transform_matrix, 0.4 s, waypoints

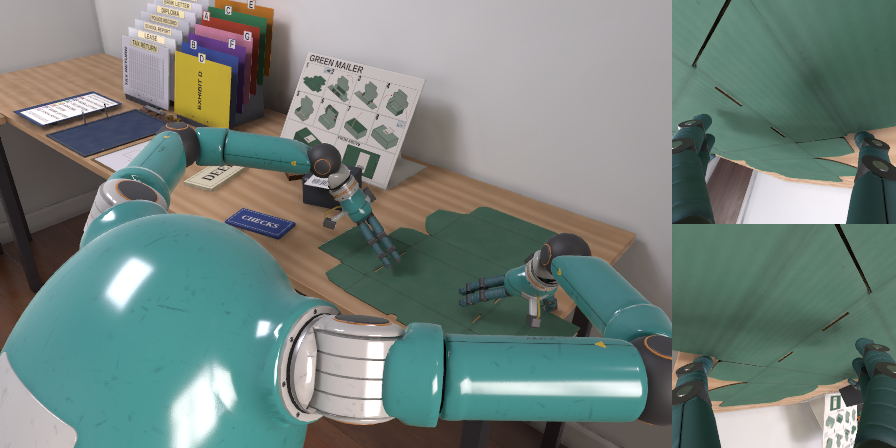R 607 -173 784, 32 48 -82, -67 72 16, 126, tips 0 -85 139, 12 83 142, -12 83 142. L 614 125 783, 32 -47 -82, 67 72 -16, 126, tips 0 85 140, 12 -83 142, -12 -83 142. Base. Camera -272 -544 1487, 63 58 -51, 68 -74 0
right matrix: -0.668 -0.673 0.318 0.607 -0.499 0.722 0.480 -0.173 -0.553 0.162 -0.817 0.784; gripper: 0.126; thumb: 0.000 -0.085 0.139; index: 0.012 0.083 0.142; middle: -0.012 0.083 0.142
left matrix: -0.668 0.671 0.320 0.614 0.500 0.724 -0.475 0.125 -0.551 -0.157 -0.820 0.783; gripper: 0.126; thumb: 0.000 0.085 0.140; index: 0.012 -0.083 0.142; middle: -0.012 -0.083 0.142
base: 0.000 0.000 0.000

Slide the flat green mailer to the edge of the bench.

right matrix: -0.579 -0.786 0.216 0.537 -0.603 0.591 0.535 -0.172 -0.548 0.180 -0.817 0.780; thumb: 0.000 -0.080 0.141
left matrix: -0.576 0.786 0.223 0.543 0.609 0.595 -0.525 0.146 -0.546 -0.166 -0.821 0.783; thumb: 0.000 0.082 0.141
